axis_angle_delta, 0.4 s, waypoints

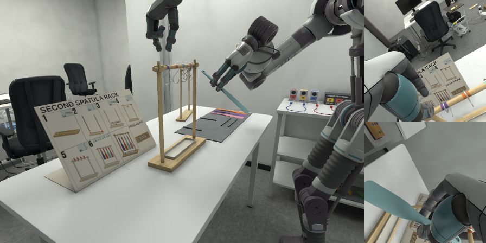R 507 275 309, 56 -15 -81, 27 96 1, 15, tips 21 40 153, 30 76 154, 5 76 154. L 694 376 449, 0 0 -100, -98 19 0, 7, tips 22 -38 153, 24 -77 155, 8 -54 93. Base. Camera 420 1089 420, 27 -91 -30, -96 -28 -1

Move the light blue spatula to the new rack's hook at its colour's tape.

right position: 5.2 -0.8 -0.7; rotation: 0.04 0.60 0.80 4.1; gripper: 0.0; thumb: 0.0 0.4 -0.1; index: 0.0 -0.3 -0.1; middle: 0.0 -0.2 -0.1
left position: 0.1 -0.1 0.0; gripper: 0.6; thumb: 0.0 0.0 0.0; index: 0.0 0.0 0.0; middle: 0.0 -0.1 -0.1
base: 0.0 0.0 0.0
